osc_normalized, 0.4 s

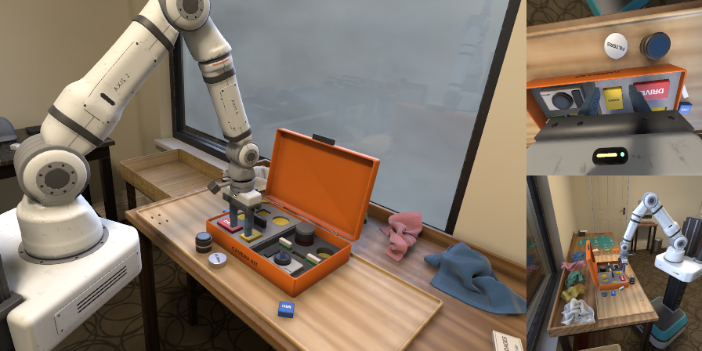R 422 -232 101, 0 -1 -100, 44 90 -1, 53. Camera -399 -601 645, 86 33 -39, 37 -93 5

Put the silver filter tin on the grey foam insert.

[-0.329, 0.220, -0.060, 0.004, -0.009, -0.096, -0.20]
